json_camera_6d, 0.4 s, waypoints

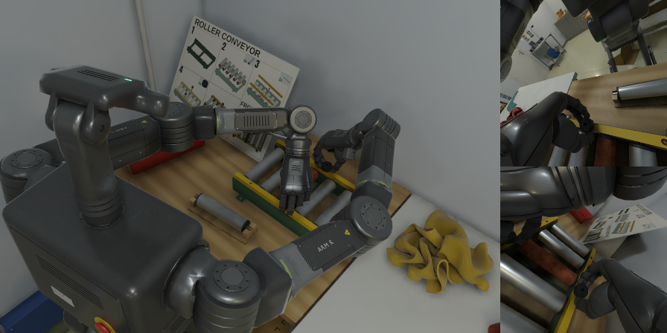R 214 -2 1299, -2 68 73, -77 -48 42, 21, tips 15 30 124, 24 67 125, 6 65 125, -10 41 57, -22 41 51. L 93 93 1208, -1 69 72, 9 -72 69, 23, tips 15 -27 125, 24 -66 126, 6 -65 125, -10 -41 66, -21 -39 59. Base. Camera 1026, 1 -68 -73
{"right": {"position": [0.214, -0.002, 1.299], "rotation": [-0.641, 0.554, -0.532, -0.767, -0.482, 0.423], "gripper": 0.021, "thumb": [0.015, 0.030, 0.124], "index": [0.024, 0.067, 0.125], "middle": [0.006, 0.065, 0.125], "ring": [-0.010, 0.041, 0.057], "little": [-0.022, 0.041, 0.051]}, "left": {"position": [0.093, 0.093, 1.208], "rotation": [-0.996, -0.070, 0.050, 0.085, -0.719, 0.690], "gripper": 0.023, "thumb": [0.015, -0.027, 0.125], "index": [0.024, -0.066, 0.126], "middle": [0.006, -0.065, 0.125], "ring": [-0.010, -0.041, 0.066], "little": [-0.021, -0.039, 0.059]}, "base": [0.000, 0.000, 0.000]}

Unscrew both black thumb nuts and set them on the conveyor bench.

{"right": {"position": [0.213, -0.001, 1.299], "rotation": [-0.918, 0.282, -0.280, -0.397, -0.674, 0.623], "gripper": 0.027, "thumb": [0.016, 0.026, 0.124], "index": [0.024, 0.070, 0.125], "middle": [0.006, 0.068, 0.124], "ring": [-0.010, 0.041, 0.058], "little": [-0.021, 0.041, 0.053]}, "left": {"position": [0.092, 0.092, 1.209], "rotation": [-0.926, 0.263, -0.269, -0.376, -0.678, 0.632], "gripper": 0.005, "thumb": [0.018, -0.057, 0.114], "index": [0.022, -0.049, 0.120], "middle": [0.006, -0.051, 0.119], "ring": [-0.010, -0.041, 0.061], "little": [-0.020, -0.039, 0.055]}, "base": [0.000, 0.000, 0.000]}
